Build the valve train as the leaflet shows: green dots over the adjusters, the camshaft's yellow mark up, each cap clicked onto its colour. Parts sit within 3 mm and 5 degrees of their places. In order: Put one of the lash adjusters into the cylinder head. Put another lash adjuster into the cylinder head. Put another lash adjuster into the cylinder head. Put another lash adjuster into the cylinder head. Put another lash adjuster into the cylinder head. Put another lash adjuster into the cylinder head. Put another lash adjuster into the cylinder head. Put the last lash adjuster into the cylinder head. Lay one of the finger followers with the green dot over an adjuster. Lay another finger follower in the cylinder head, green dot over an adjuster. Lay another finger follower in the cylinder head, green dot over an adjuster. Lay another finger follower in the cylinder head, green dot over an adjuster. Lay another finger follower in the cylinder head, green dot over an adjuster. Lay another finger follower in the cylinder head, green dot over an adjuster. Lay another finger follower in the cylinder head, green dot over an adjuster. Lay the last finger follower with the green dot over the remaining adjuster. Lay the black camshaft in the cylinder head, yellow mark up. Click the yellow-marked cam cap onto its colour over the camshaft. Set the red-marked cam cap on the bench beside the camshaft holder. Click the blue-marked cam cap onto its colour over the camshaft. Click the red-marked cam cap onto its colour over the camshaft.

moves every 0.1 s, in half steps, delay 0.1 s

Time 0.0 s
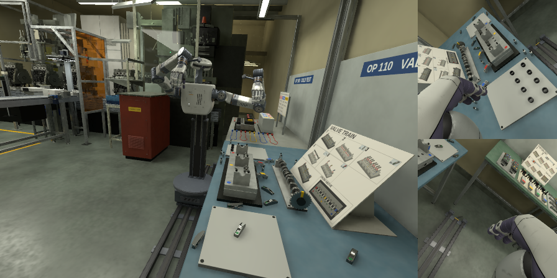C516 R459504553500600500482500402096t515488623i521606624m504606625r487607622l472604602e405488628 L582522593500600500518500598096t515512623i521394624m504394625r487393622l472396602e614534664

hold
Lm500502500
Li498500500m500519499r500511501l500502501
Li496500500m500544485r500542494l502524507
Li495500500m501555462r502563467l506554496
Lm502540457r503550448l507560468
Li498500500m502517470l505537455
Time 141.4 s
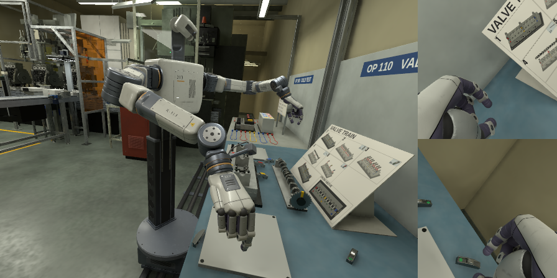C516 R521578331510598485537482409015t515525624i515568626m507544574r490540566l479539559e439508399 L620539511500600500412500547000t516452621i521420625m506457574r490460566l478461559e575499603

R499564482e524540514
R500544496
R502526499499498498500
R500512500
hold
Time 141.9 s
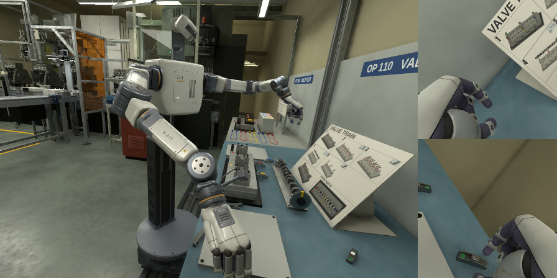C516 R520590327512598484541480411015t515525624i515568626m507544574r490540566l479539559e443514402 L620539511500600500412500547000t516452621i521420625m506457574r490460566l478461559e575499603

R501502502
hold
hold
Rt500504501i501503500
Rt500505500
Rt500506500i501503500
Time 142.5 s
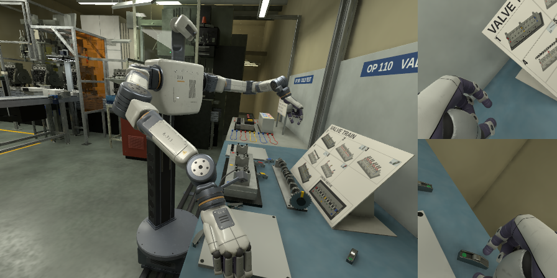C516 R520590327512598484541480411014t515528625i516570626m507544574r490540566l479539559e443515402 L620539511500600500412500547000t516452621i521420625m506457574r490460566l478461559e575499603

Rt501507499i502502500
Rt501507500i502502500
Rt501507499i502502500
Rt501507499i502503500
Rt501508498i502503500
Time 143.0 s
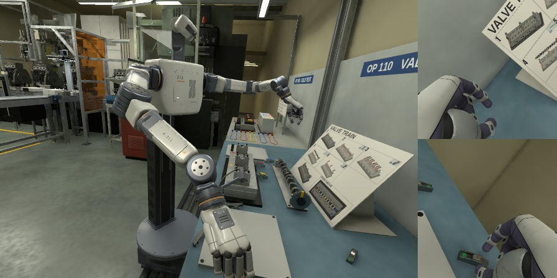C516 R520590327512598484541480411006t516537624i519573626m507544574r490540566l479539559e443515402 L620539511500600500412500547000t516452621i521420625m506457574r490460566l478461559e575499603

Rt501507499i502503500
Rt501506499i501503500
Ri501503500
Ri500503500
Ri500503500
R500506500
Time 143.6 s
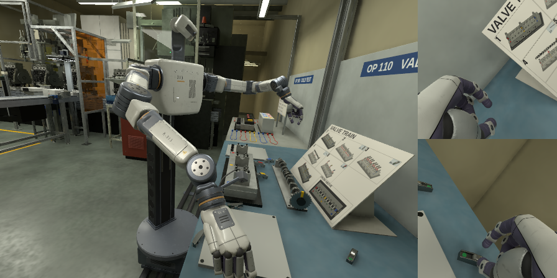C516 R520590327512598484541480411000t518547622i521579626m507544574r490540566l479539559e443515402 L620539511500600500412500547000t516452621i521420625m506457574r490460566l478461559e575499603

R500516500
R500526500
R499528498
R499524498
R500518500
